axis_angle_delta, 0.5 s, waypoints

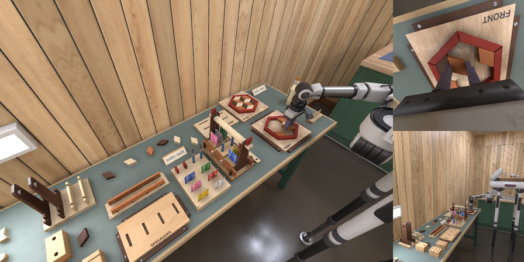R 575 -124 57, 0 0 -100, 1 100 0, 33. Base. Camera 243 703 809, 58 -38 -72, -58 -82 -4

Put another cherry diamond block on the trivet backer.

position: 0.0 -0.3 -0.8; rotation: -0.95 -0.30 -0.09 0.3; gripper: 2.3
